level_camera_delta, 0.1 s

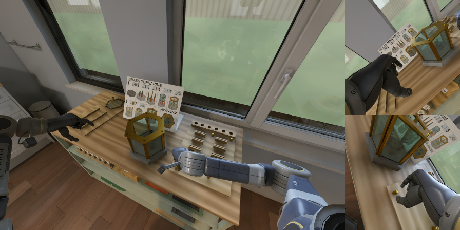R 24 594 316, 0 100 0, -27 0 96, 16, tips 15 25 124, 15 68 125, 6 43 74, -10 40 66, -21 39 60. L -411 449 399, 22 94 26, -60 34 -73, 51, tips 15 -2 124, 15 -92 125, 6 -44 74, -10 -40 66, -21 -39 60. Base. Camera 650, 0 65 76, 100 0 0

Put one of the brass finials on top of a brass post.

R499503500500500500501t500500500i500500500m500500501r500500501l501500500 L500500500500500500501t500500500i500500500m500500500r500500500l500500500 B500500500
